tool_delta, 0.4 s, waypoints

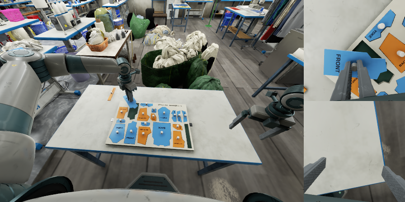R 489 517 241, 0 100 0, 91 0 -42, 128. L -152 552 498, 0 100 1, 73 1 -68, 13. Base. Head 4 49. Camera 628, 0 75 66, 100 0 0

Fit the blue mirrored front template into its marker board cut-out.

R500500500 L477544518499500562487 B500500500 E500500
